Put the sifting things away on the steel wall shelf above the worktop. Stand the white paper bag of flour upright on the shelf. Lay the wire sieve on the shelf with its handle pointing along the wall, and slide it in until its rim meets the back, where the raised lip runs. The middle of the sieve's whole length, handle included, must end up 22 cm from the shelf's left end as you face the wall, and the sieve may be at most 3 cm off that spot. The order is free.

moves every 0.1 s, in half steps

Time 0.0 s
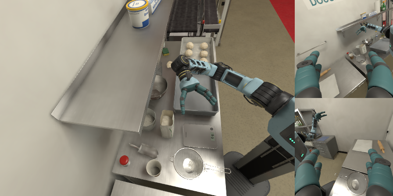C552 R537635340520525405402514483111t519434631i519566631m481566631r481434631e586664414 L632609190420512559559536572112t519566631i519434631m481434631r481566631e698667191

R503500501t500501500i500499500m500499500r500501500 L503500501
R504510499503502497500t500512500i500488500m500488500r500512500
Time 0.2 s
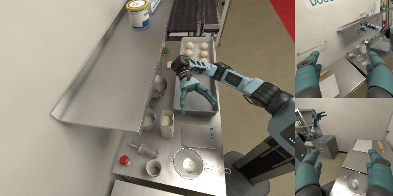C552 R537636340520525405402514483111t519435631i519565631m481565631r481435631e586664414 L632609190420512559559536572112t519566631i519434631m481434631r481566631e698667191

R508526493507506491500
R512548487513512484500t500511500i500489500m500489500r500511500
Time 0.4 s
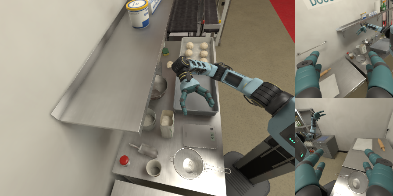C552 R537638339519527405403518486094t519445631i519556632m481556632r481444632e587664414 L631609190420512559559536572112t519566631i519434631m481434631r481566631e698667191

R519568482517518476500t500511499i500490499m500490499r500510499
R522586479519522471500t500511500i500490500m500490500r500510500
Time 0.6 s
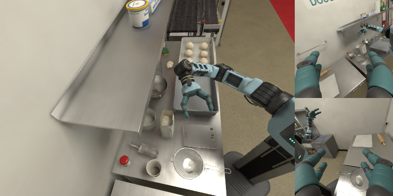C552 R538643338517529406403523490086t519449631i519552631m481552631r481448631e589667414 L631609190420512559559536572112t519566631i519434631m481434631r481566631e698667191

R525594475520524469500t500511500i500489500m500489500r500511500e553528509
R527602475519524467500t500512500i500489500m500489500r500511500e557524510
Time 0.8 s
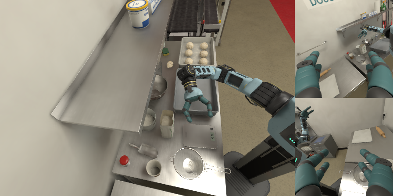C552 R540653335512534407406535501070t519458631i519544631m481544631r481456631e594670415 L632609190420512559559536572112t519566631i519434631m481434631r481566631e698667191

R528606474517524466500t500512500i500489500m500489500r500511500e559518509
R529610476514526464500t500512500i500489500m500489500r500511500e562522506
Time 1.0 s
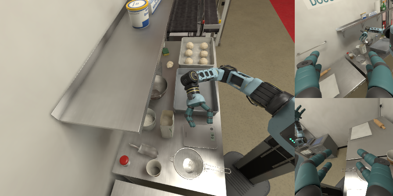C552 R542663332509537408411545509056t519466631i519538631m481538631r481462631e599672415 L632609190420512559559536572112t519566631i519434631m481434631r481566631e698667191

R531612475511526463500t500511500i500488500m500488500r500512500e561534497
R530616473510526464500t500505500i500489500m500489500r500511500e558534494
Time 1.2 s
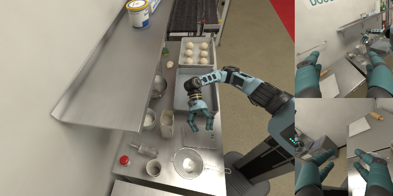C552 R544670331506539408416551516046t519471631i519533632m481533632r481467632e604674416 L632609190420512559559536572112t519566631i519434631m481434631r481566631e698667191

R530620471507526463500t500504500i500495500m500495500r500505500e555538487
R524622467507526463500i500498499m500498499r500502499e546532486
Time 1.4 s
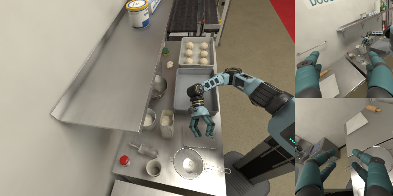C552 R547683327503540409426562525037t519474631i519528632m481528632r481472632e609677415 L632609190420512559559536572112t519566631i519434631m481434631r481566631e698667191

R520620464506526461500t500507499i500492498m500492498r500508498
R522612463504526462500t500501499i500498499m500498499r500502499
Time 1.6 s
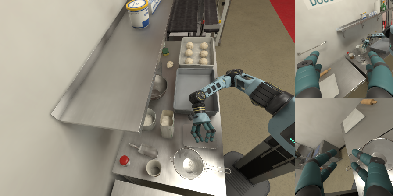C552 R549694324501541409436570531031t519477631i519525630m481525630r481475630e612680413 L632609190420512559559536572112t519566631i519434631m481434631r481566631e698667191

R528600468503528463500t500499500i500499500m500499500r500501500
R536584477499528464500e545512493
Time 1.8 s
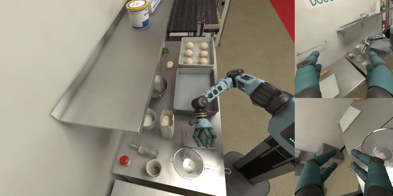C552 R551703321498542409447577536032t519476631i519525631m481525631r481475631e615680413 L631609190420512559559536572112t519566631i519434631m481434631r481566631e698667191

R545570484497530465500e566520483
R555560491495530465500e588528472 L503498503
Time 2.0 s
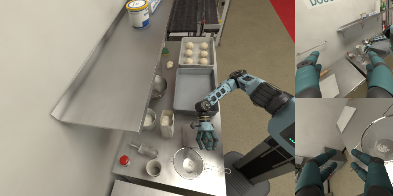C552 R554709319494541409459582539034t519475631i519525631m481525631r481475631e620682412 L631609190420512559559536572112t519566631i519434631m481434631r481566631e698667191

R560554494493530466500e601524462
R565554496491530467500e605514461
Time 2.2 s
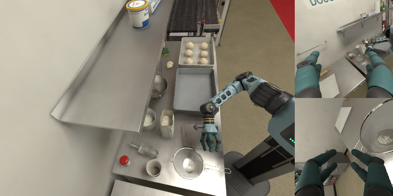C552 R560713319490539409471587541034t519475631i519525631m481525631r481475631e628685409 L632609190420512559559536572112t519566631i519434631m481434631r481566631e698667191

R564554499489530468500e611508450
R563556501488528470500e605502446
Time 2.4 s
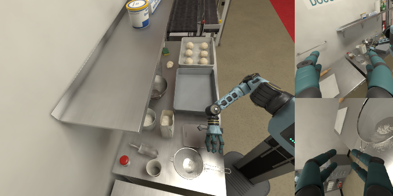C552 R565718318485537408484590540034t519475631i519525631m481525631r481475631e638685405 L632609190420512559559536572112t519566631i519434631m481434631r481566631e698667191

R557556503489526472500e591496447
R548556503491520478500
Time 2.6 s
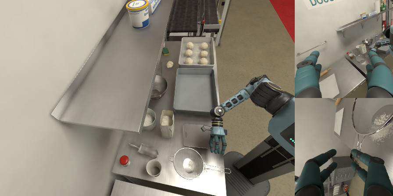C552 R570723318481535409494593537034t519475631i519525631m481525631r481475631e647685400 L632609190420512559559536572112t519566631i519434631m481434631r481566631e698667191

R536556503493514483500
R520544503496508491500
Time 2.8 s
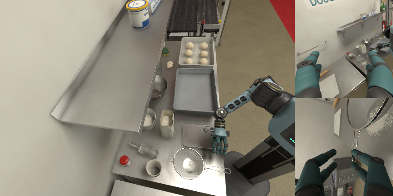C552 R573728318479534409500594535034t519475631i519525631m481525631r481475631e651685397 L632609190420512559559536572112t519566631i519434631m481434631r481566631e698667191

R510528503
hold
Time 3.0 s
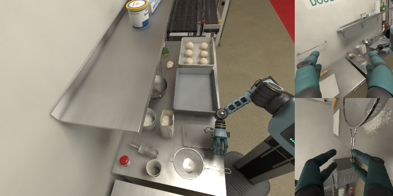C552 R574730318478534409501594535034t519475631i519525631m481525631r481475631e653685395 L632609190420512559559536572112t519566631i519434631m481434631r481566631e698667191

hold
hold
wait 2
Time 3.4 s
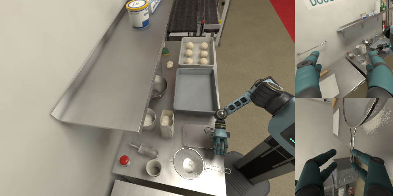C552 R574730318478535409501594535034t519475631i519525631m481525631r481475631e652685395 L632609190420512559559536572112t519566631i519434631m481434631r481566631e698667191

hold
R498500505
hold
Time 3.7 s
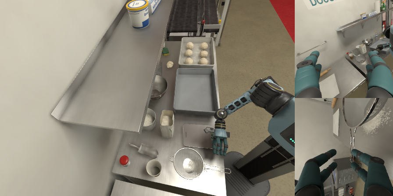C552 R574730319478535409501594535034t519475631i519525631m481525631r481475631e652685395 L632609190420512559559536572112t519566631i519434631m481434631r481566631e698667191

hold
hold
R501502502498500501500t500501500
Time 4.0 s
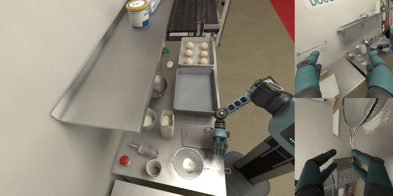C552 R574730319478535409501594535034t519475631i519525631m481525631r481475631e652685395 L632609190420512559559536572112t519566631i519434631m481434631r481566631e698667191

R501524497492500501500t500503499i500496499m500496499r500504499
R499548492486500503500t500511497i500484496m500484496r500516496
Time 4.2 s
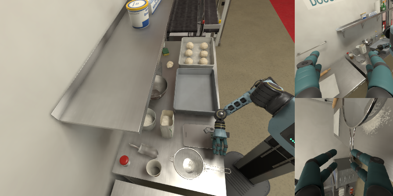C552 R574731319478533408501594534032t519476631i519525631m481525631r481475631e652686395 L632609190420512559559536572112t519566631i519434631m481434631r481566631e698667191

R496566478484500504500t500504499i500495499m500495499r500505499
R492566464486500503500t500512497i500483495m500483495r500517495
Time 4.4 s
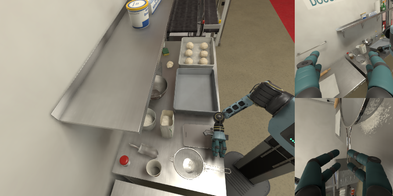C552 R573738316478527406499596528018t519482629i519516629m481516629r481484629e651690391 L632609190420512559559536572112t519566631i519434631m481434631r481566631e698667191

R489558451t500497502i500505502m500505502r500495502
R488546442496500500500
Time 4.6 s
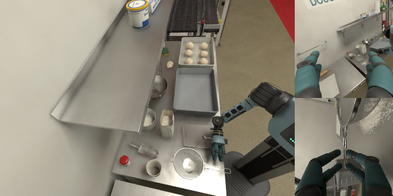C552 R573742313478525406499597526010t519486629i519512628m481512628r481488628e649694388 L632609190420512559559536572112t519566631i519434631m481434631r481566631e698667191

R488532447t500493502
R490520457500500500500
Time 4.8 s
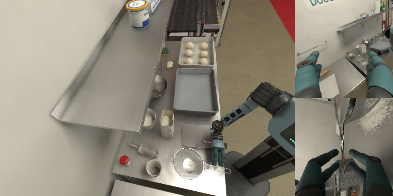C552 R571745307478524405499597525024t519480631i519520631m481520631r481480631e647698385 L632609190420512559559536572112t519566631i519434631m481434631r481566631e698667191

R494510474
hold
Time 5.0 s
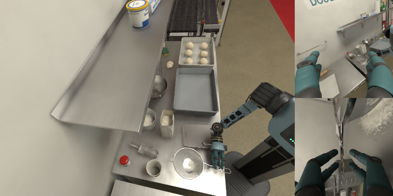C552 R571746304478524406499597525025t519479631i519521631m481521631r481479631e646699384 L632609190420512559559536572112t519566631i519434631m481434631r481566631e698667191

hold
hold
hold
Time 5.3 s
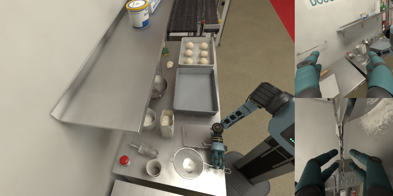C552 R571746304478524406499597525025t519479631i519521631m481521631r481479631e646699384 L632609190420512559559536572112t519566631i519434631m481434631r481566631e698667191

hold
R498500501t500505500i500496500m500496500r500504500
R499500498
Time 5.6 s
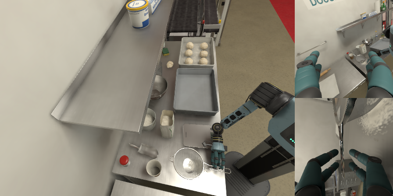C552 R571746304478524406499597525022t519481631i519519631m481519631r481481631e646699384 L632609190420512559559536572112t519566631i519434631m481434631r481566631e698667191

R499500496t500505500i500496500m500496500r500504500
R499500496t500505500i500496500m500496500r500504500
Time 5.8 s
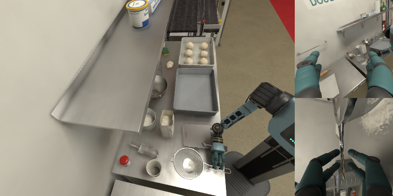C552 R571746303478524406499597525016t519484631i519517631m481517631r481483631e646700384 L632609190420512559559536572112t519566631i519434631m481434631r481566631e698667191

R499500496t500505500i500496500m500496500r500504500
R499500496t500505500i500496500m500496500r500504500
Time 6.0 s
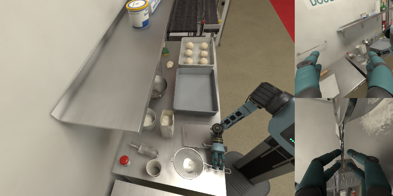C552 R570746303478524406499597525012t519487631i519515631m481515631r481485631e645700384 L632609190420512559559536572112t519566631i519434631m481434631r481566631e698667191

Rt500505500i500496500m500496500r500504500
Rt500505500i500496500m500496500r500504500
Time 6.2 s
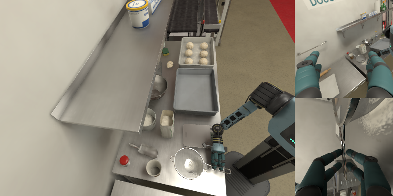C552 R570746303478524406499597525007t519489631i519513631m481513631r481487631e645700383 L632609190420512559559536572112t519566631i519434631m481434631r481566631e698667191

Rt500503500i500496500m500496500r500504500
Rt500499500i500496500m500501500r500504500
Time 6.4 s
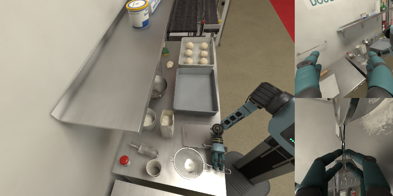C552 R570746302478524406499597525004t519490632i519510631m481512631r481490631e645700383 L632609190420512559559536572112t519566631i519434631m481434631r481566631e698667191

Ri500496500r500504500
Ri500501500r500504500 L500498504
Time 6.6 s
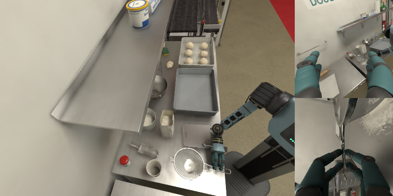C552 R570746302478524406499597525004t519489632i519509631m481513631r481492631e645700383 L632609190420512559559536572112t519566631i519434631m481434631r481566631e698667191

R499490503i500501500r500504500e501490497 L500488504e500490500
R499474503t500506497i500493497m500493497r500506497e501474497 L500472504e500474500
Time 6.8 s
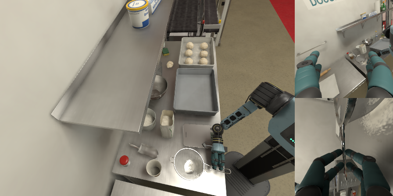C552 R570745302478524406499597525005t519489631i519511631m481514631r481493631e645700383 L632608190420512559559536572112t519566631i519434631m481434631r481566631e698666191

R501454502t500513494i500480491m500481492r500516491e502456499 L501452504e500454500
R501440502t500519490i500470482m500471484r500526483e501446502 L501440504e502442499
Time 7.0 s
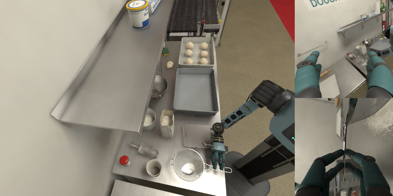C552 R570741302478524406499597525000t519494629i519510631m481509630r481493630e645696383 L632604190420512559559536572112t519566631i519434631m481434631r481566631e698663191

R501436504t500517491i500468480m500472484r500528481e501442504 L501434504e503436497
R500438504m500474484r500529480e501444502 L500438504e502440499
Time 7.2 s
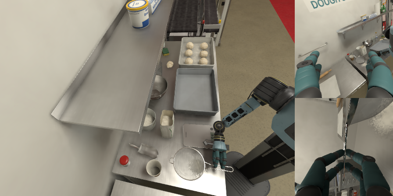C552 R570736302478525406499597525000t519495629i519510631m481508630r481494630e645691384 L632598190420512559559536572112t519566631i519434631m481434631r481566631e699657191

R499452503m500475485e499448498 L500450504e498452501
R501470502r500528481e498464494 Le497472503
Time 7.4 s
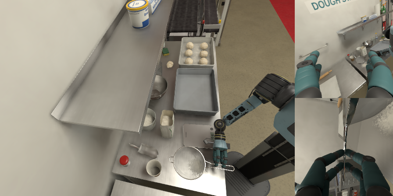C552 R570732303478525406499597525000t519495629i519510631m481509630r481494630e645687384 L632594190420512559559536572112t519566631i519434631m481434631r481566631e699652191

hold
hold
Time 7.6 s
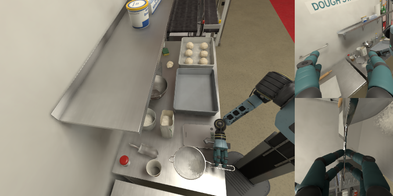C552 R570731302478524406499597525000t519495629i519510631m481509630r481494630e645684383 L632593190420512559559536573112t519566631i519434631m481434631r481566631e698651191

hold
L501496504
hold
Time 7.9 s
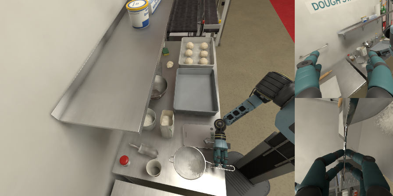C552 R570731302478524406499597525000t519495629i519510631m481509630r481494630e645684383 L632593190420512559559536572112t519566631i519434631m481434631r481566631e698651191

R500498504
R493482509499496503500
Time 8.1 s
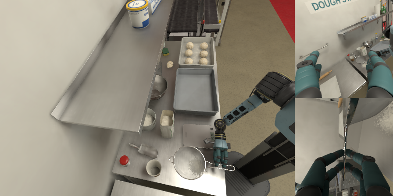C552 R570731302478524406499597525000t519495629i519510631m481509630r481494630e645684383 L632593190420512559559536572112t519566631i519434631m481434631r481566631e698651191

R486458514499488503500
R478428520497480503500
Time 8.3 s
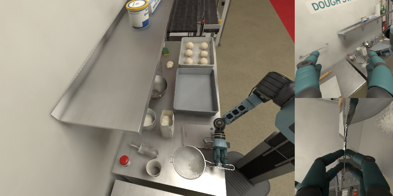C552 R569728303480524405498597525000t519495629i519510631m481509630r481494630e644684385 L632593190420512559559536572112t519566631i519434631m481434631r481566631e698651191

R473404525496476501500
R470386529496474501500
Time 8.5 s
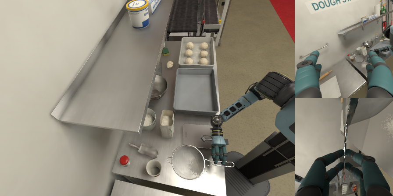C552 R568723304485524404497597524000t519495629i519510631m481509630r481494630e640683390 L632593190420512559559536572112t519566631i519434631m481434631r481566631e698651191

R473376530496472501500
R477368528494472502500
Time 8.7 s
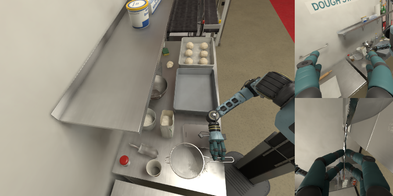C552 R565710308494523403494597523000t519495629i519510631m481509630r481494630e635681395 L632593190420512559559536572112t519566631i519434631m481434631r481566631e698651191

R482366526494474502500
R486364525494478500500
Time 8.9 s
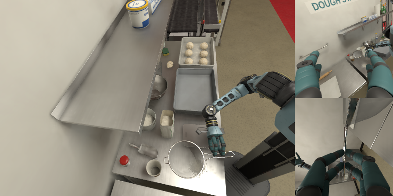C552 R563698310502522402492597522000t519495629i519510631m481509630r481494630e630680399 L632593190420512559559536572112t519566631i519434631m481434631r481566631e698651191

R490366523494480500500t500515492i500468479
R492366523494482500500
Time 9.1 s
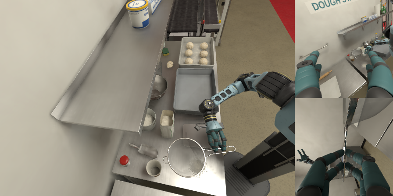C552 R562687312508521403491598520000t519495629i519510631m481509630r481494630e625678402 L632593190420512559559536572112t519566631i519434631m481434631r481566631e698651191

R494364522494484502500
R495362519494488502500
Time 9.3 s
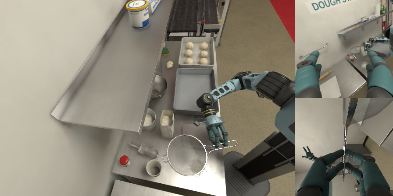C552 R562675314513520403490598519000t519495629i519510631m481509630r481494630e620677404 L632593190420512559559536572112t519566631i519434631m481434631r481566631e698651191

R498364518494490500500
R500364517494492500500
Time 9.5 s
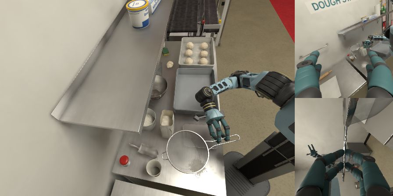C552 R561664315516519403490598518000t519495629i519510631m481509630r481494630e615675406 L632593190420512559559536572112t519566631i519434631m481434631r481566631e698651191

R500364517494494500500
R502362516
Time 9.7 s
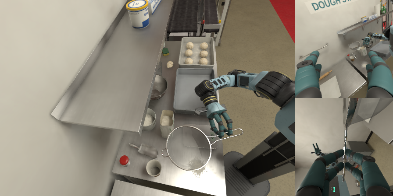C552 R562652316519519404490598517000t519495629i519510631m481509630r481494630e610674407 L632593190420512559559536572112t519566631i519434631m481434631r481566631e698651191

R501362514494500500500
R499362513494504500500
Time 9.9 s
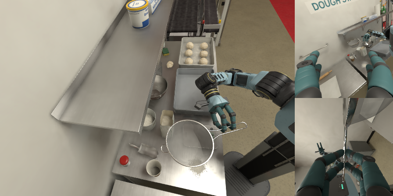C552 R562640317519518404489598517000t519495629i519510631m481509630r481494630e604672408 L632593190420512559559536572112t519566631i519434631m481434631r481566631e698651191

R496360512492506501500e430454512
R490360513492510501500
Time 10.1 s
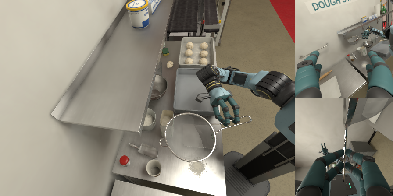C552 R561631318518518403490598516000t519495629i519510631m481509630r481494630e597668409 L632593190420512559559536572112t519566631i519434631m481434631r481566631e698651191

R485362510492516501500
R474364510491522499500
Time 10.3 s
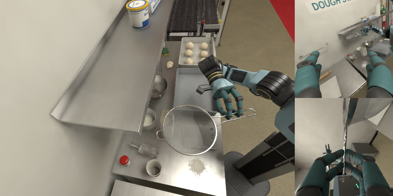C552 R560617319514516402490598515000t519495629i519510631m481509630r481494630e591662410 L632593190420512559559536573112t519566631i519434631m481434631r481566631e698651191

R463368510492528501500
R450378509492536501500t500514492i500468478r500529480
